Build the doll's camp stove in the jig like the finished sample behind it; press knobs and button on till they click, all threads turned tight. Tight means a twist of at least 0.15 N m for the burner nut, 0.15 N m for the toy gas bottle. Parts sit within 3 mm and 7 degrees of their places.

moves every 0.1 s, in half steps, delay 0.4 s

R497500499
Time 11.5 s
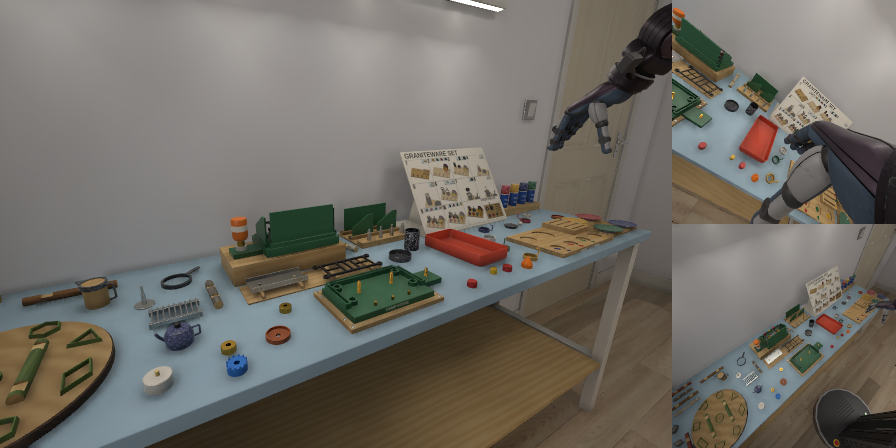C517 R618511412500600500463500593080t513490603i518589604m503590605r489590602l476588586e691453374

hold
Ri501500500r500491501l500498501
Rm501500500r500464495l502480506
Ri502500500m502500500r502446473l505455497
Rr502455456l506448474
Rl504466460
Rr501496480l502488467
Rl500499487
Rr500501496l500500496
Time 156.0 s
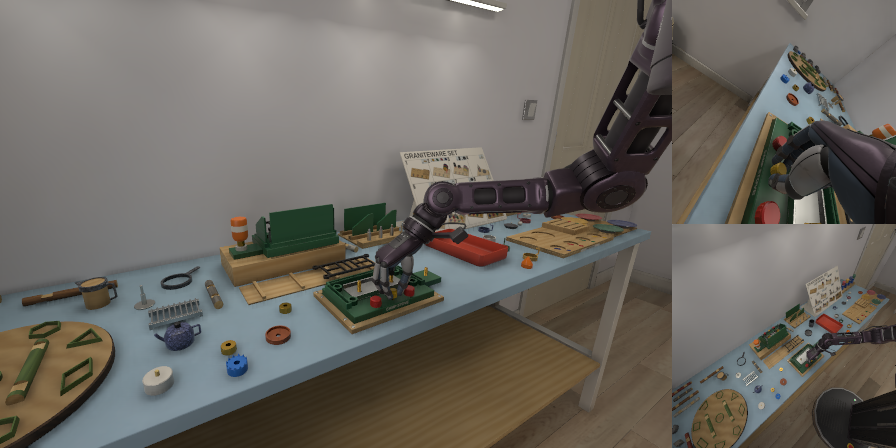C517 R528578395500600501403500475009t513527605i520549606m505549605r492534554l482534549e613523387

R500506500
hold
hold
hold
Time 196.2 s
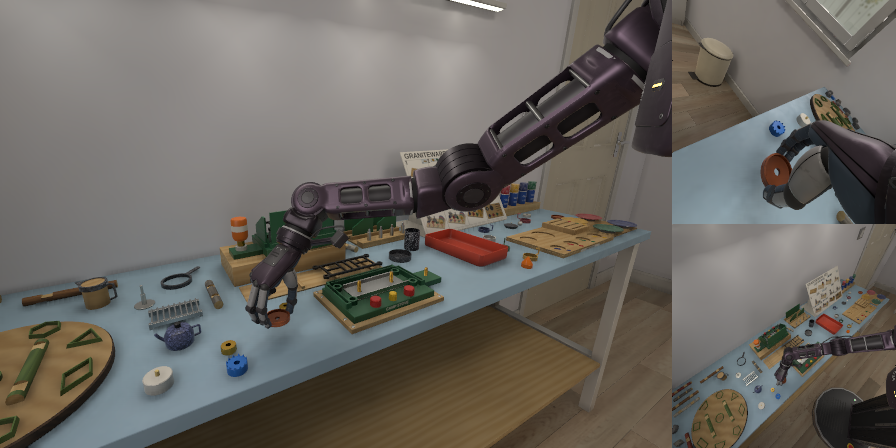C517 R475575374500600500428500430037t513514604i520563605m506564605r492534548l482535543e554521383

R599500575500540500500
R598504573500538500500
R593510570499536498500
R582514560499532498500
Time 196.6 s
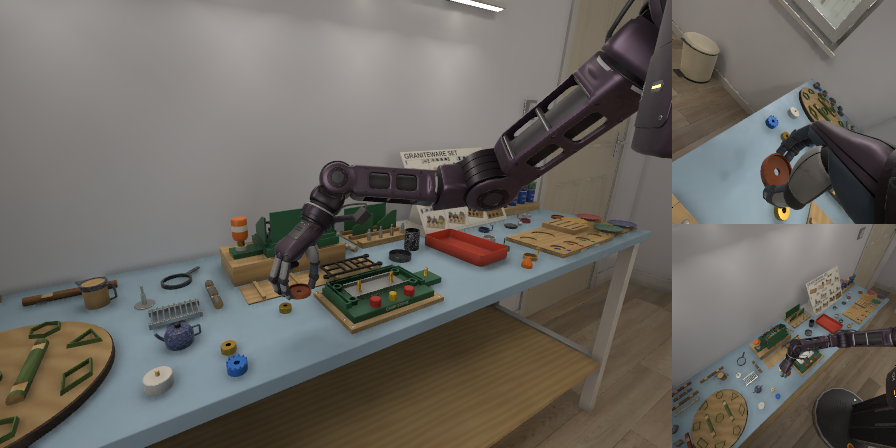C517 R486568382500600500419500442037t513514604i520563605m506564605r492535547l482535543e569524394

R555518542500522500500
R530518523500512500500
R512512507
R504504502502502499500
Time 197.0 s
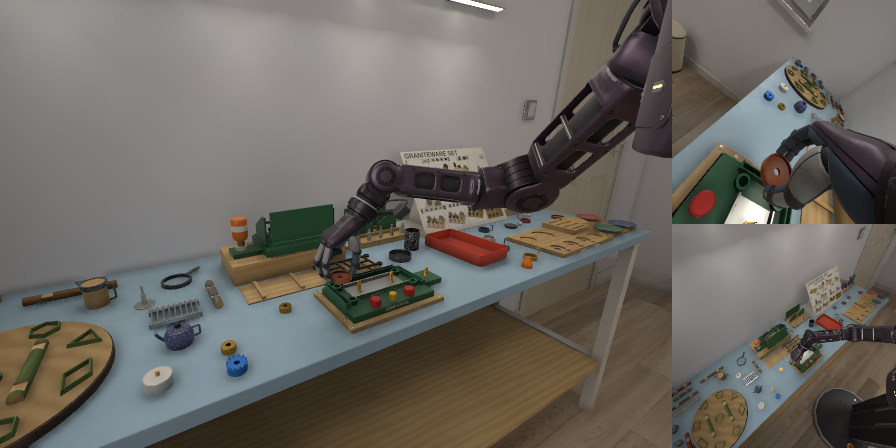C517 R506569398500600500406500466037t513514604i520563605m506564605r492535547l482535543e595526401

hold
hold
hold
hold
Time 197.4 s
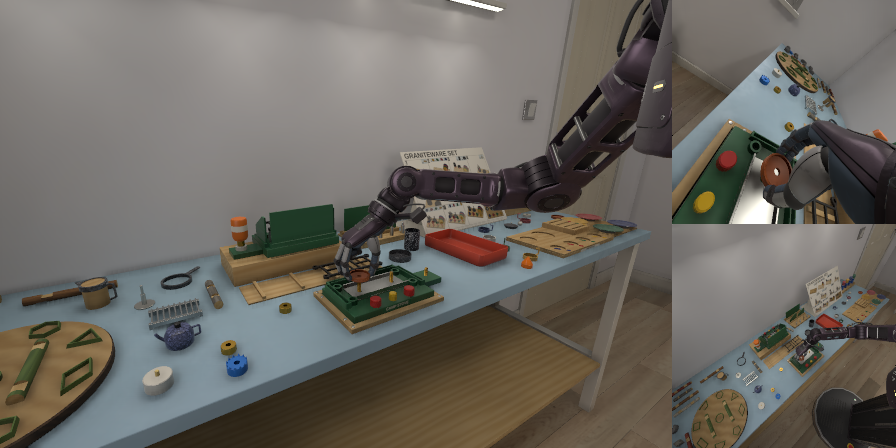C517 R512572403500600499403500474037t513514604i520563605m506564605r492535547l482535543e599527401

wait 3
R498500497
R496500498
hold
R499498498
hold
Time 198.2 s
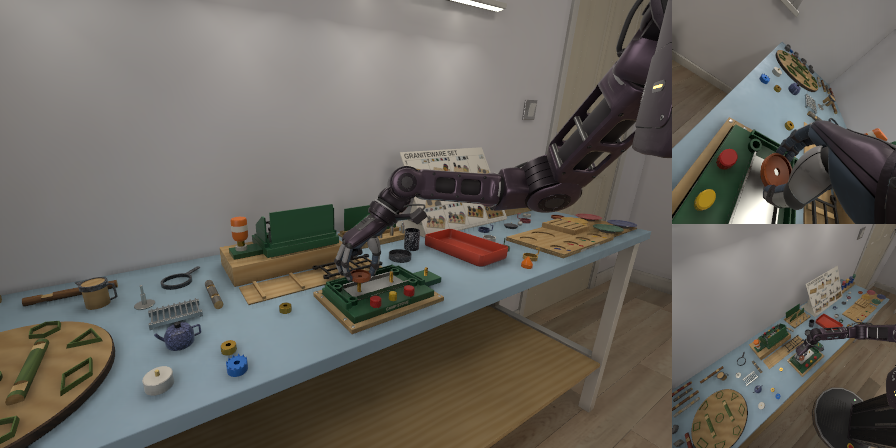C517 R512572403501600500403501474037t513514604i520563605m506564605r492535547l482535543e599527401

hold
R501502497
hold
R499508496
R499510496
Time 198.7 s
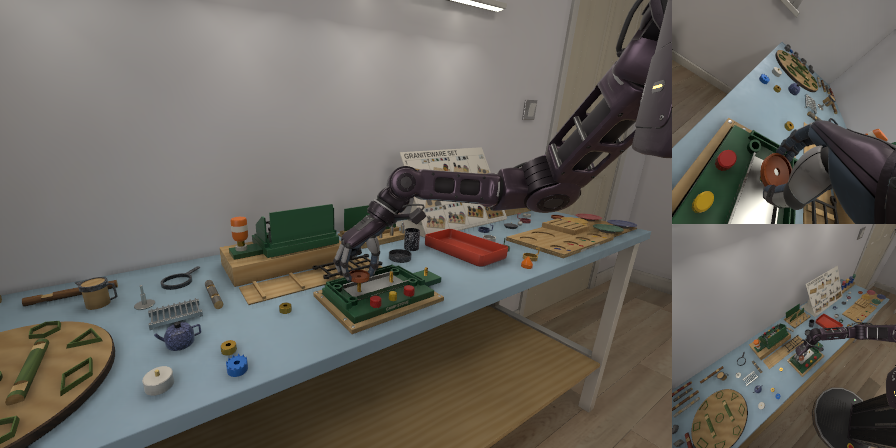C517 R512572403501600500403501474037t513514604i520563605m506564605r492535547l482535543e599527401

R501512497
R499510498
hold
hold
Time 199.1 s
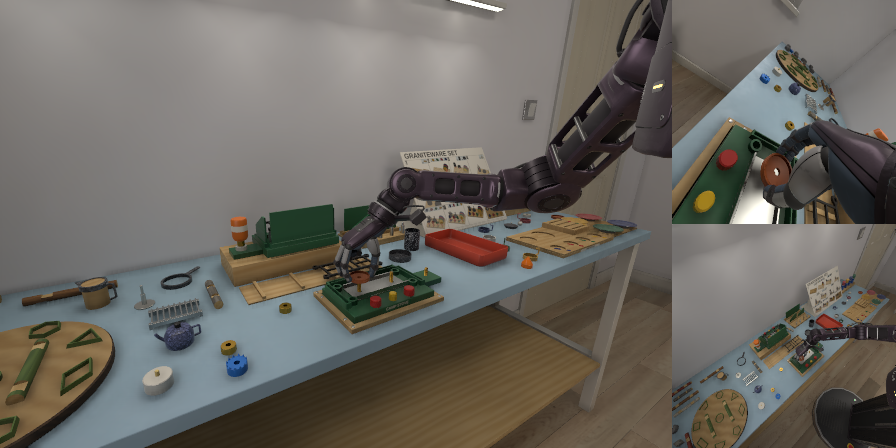C517 R512573403501600500403501474037t513514604i520563605m506564605r492535547l482535543e599527401

R501500497t503519496i498490498r499501499
hold
hold
hold
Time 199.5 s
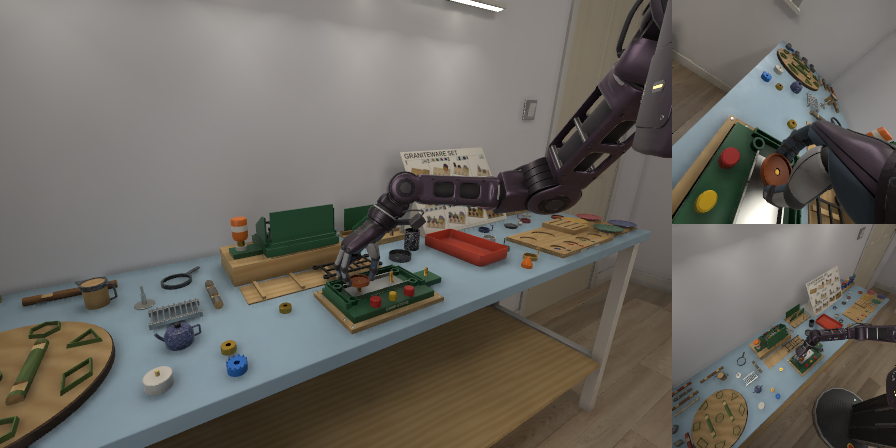C517 R512574403501600500403501474037t513514604i520563605m506564605r492535547l482535543e599527401

R499502498
R499508498
R499516498
R501520497
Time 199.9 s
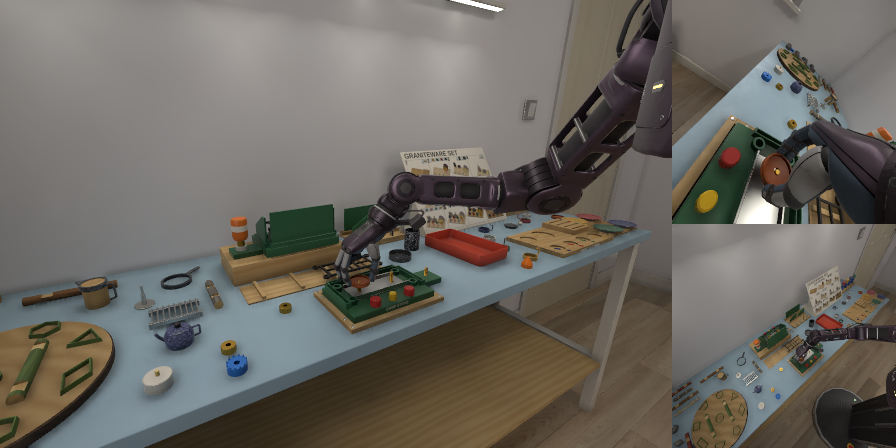C517 R512575403501600500403501474037t514514605i520563605m506564605r491536547l481535542e599527401

R501518497t500519496
R501514497t500515497i499492499m500493498
Rt500505500i500497500m500498500
Rt501499500i500501500m500501500
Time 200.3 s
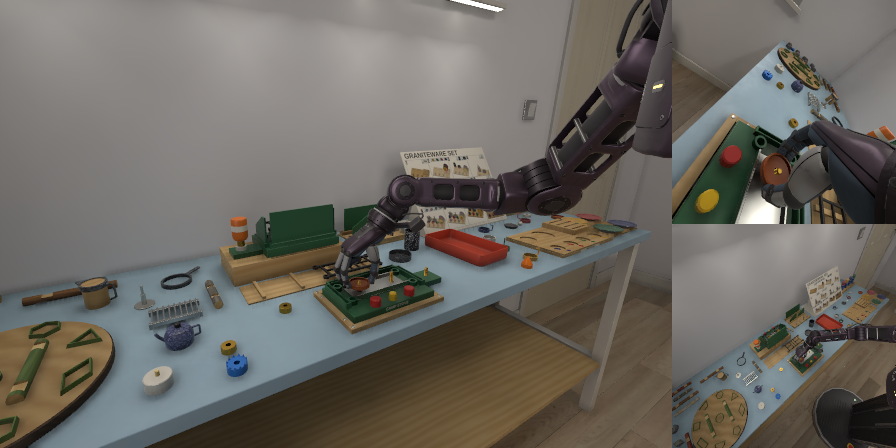C517 R512577403501600500403501474037t514514605i520563605m506564605r491536547l481535542e599528400

Rt501497500i500503500m500503500
Rt501495500i500505500m500505500
Rt499495500i500506500m500506500r500499503l500499503
Rt499497500i500504500m500504500
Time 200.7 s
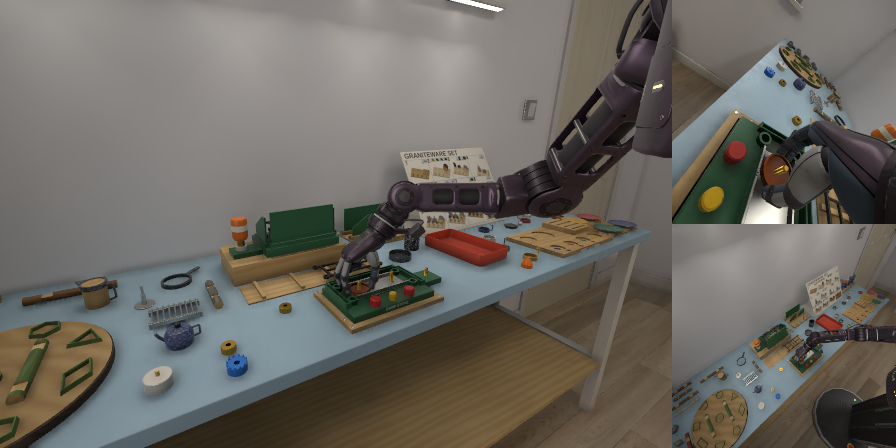C517 R512579402501600500403501474038t514513605i520564605m505564605r491536547l481535542e598528399

Rt498500500r500498506l501498505
Rr500499503l501499502
Rl501498503
Rm500499500r500500502
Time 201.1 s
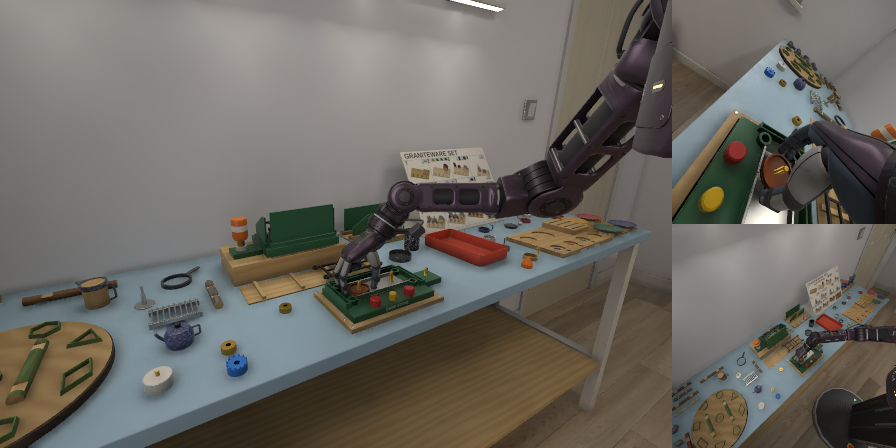C517 R512579402501600500403501474049t514508605i520569605m505570605r491535548l481534544e598528399

hold
Rl500500501
Rr500500502
R500494500l500501501
R504482502
R513466513500502500500t500497500i500503500m500503500
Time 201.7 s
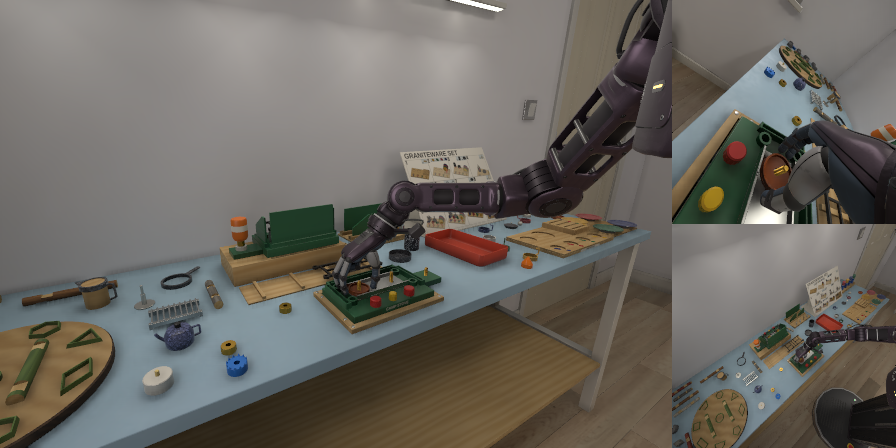C517 R512579402501600500403501474049t513508605i520570605m505570605r491534554l482532549e598528399

R529454529500504500500
R548456549500506500500
R566466569500510500500
R576480579500510500500
R581486583500512500500
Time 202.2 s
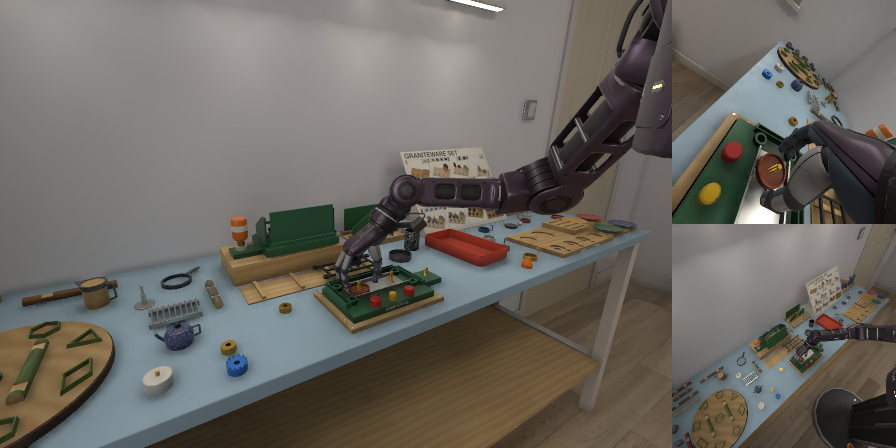C517 R514574405501600500403501475052t512507605i520572605m506572605r491534555l482533550e601526402

R580488586500510500500
R582490585500512500500
R582490585500510500500
R582490585500512500500
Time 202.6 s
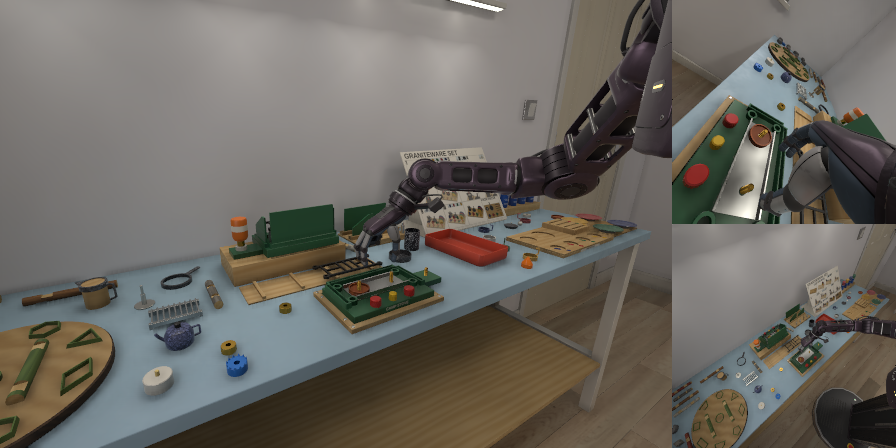C517 R526569417500600500402500480054t512506605i520573605m506573605r491534555l482533550e610522406

R581490587500512500500
R581490587502512499500
R582490585502510499500
R580490581501510497500
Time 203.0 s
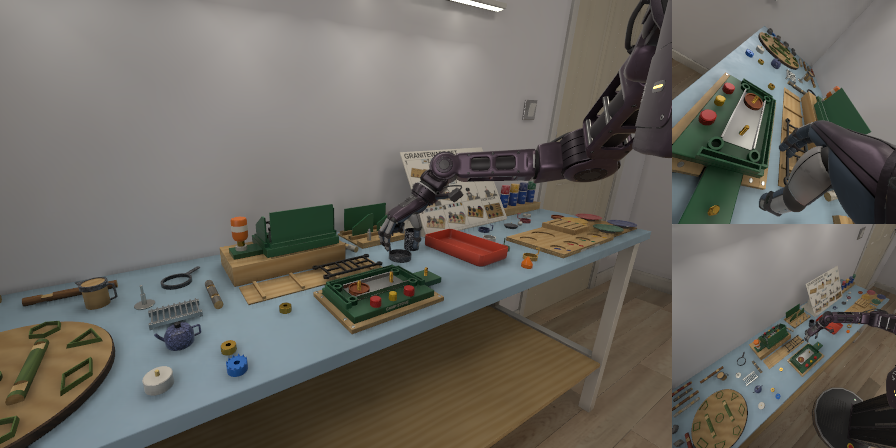C517 R543567435500600500401500488054t512506605i520573605m506573605r491534555l482533550e623512410

R567492570499510498500
R550494553500508500500
R531496532
hold
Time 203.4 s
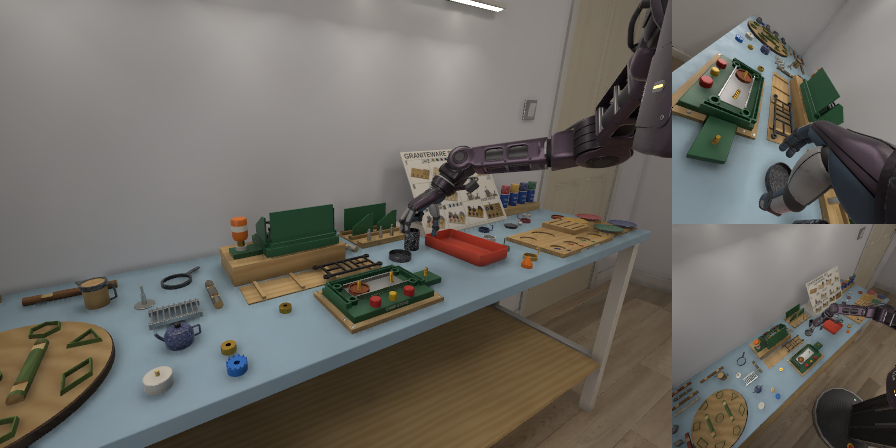C517 R556565450500600500400500495054t512506605i520573605m506573605r491534555l482533550e628508411

hold
R499498498
hold
hold
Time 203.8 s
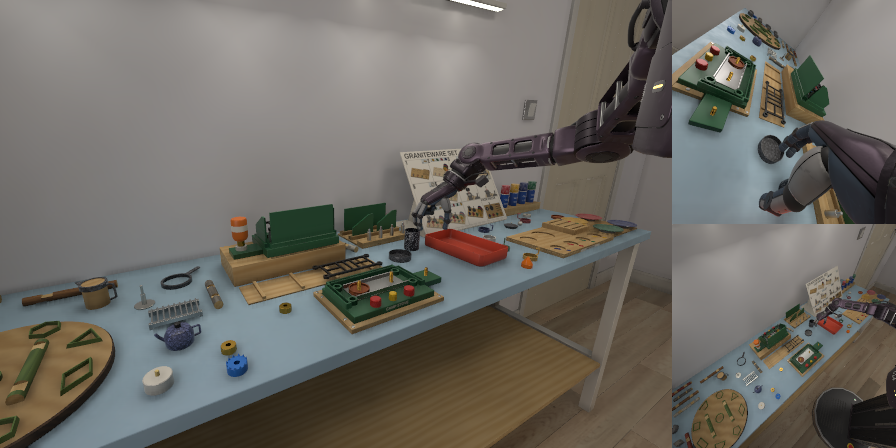C517 R565565460500600500400500499054t512506605i520573605m506573605r491534555l482533550e629506412

B499497500
B496493500
B494487500
B491482500
B489476500
B485471500
